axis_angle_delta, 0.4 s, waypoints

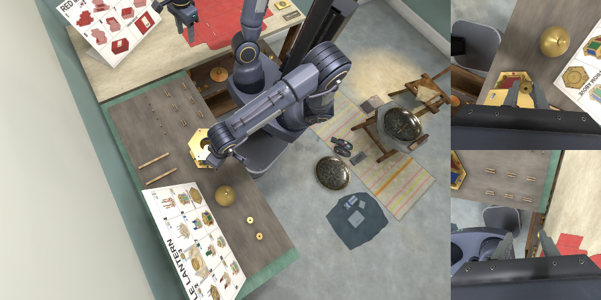R 265 -341 303, 0 0 -100, 0 -100 0, 52. L 491 81 157, 0 0 -100, 99 14 0, 26. Base. Camera 662 223 908, -27 -20 -94, -70 71 5

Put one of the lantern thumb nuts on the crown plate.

right position: 0.0 0.0 0.0
left position: -2.4 -10.1 1.7; rotation: -0.02 0.01 1.00 14.1; gripper: 0.0
base: 0.0 0.0 0.0
